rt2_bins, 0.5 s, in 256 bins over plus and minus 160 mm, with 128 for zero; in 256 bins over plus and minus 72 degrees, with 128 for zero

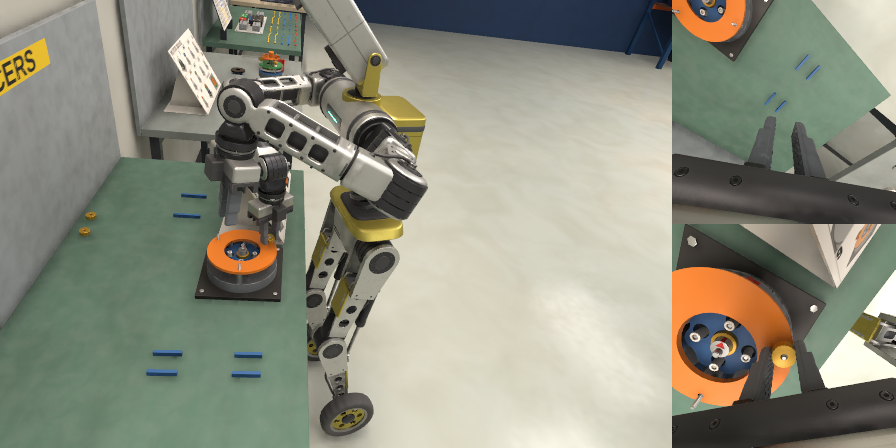R 295 125 95, 0 0 -100, -89 -45 0, 25. L 431 383 353, 12 3 -99, -24 97 0, 20. Base. Camera 511 1076 824, -32 -76 -56, -94 31 12

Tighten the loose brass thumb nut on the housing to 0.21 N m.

0 128 128 128 128 128 156 162 128 128 128 128 128 128 208 128 128 128
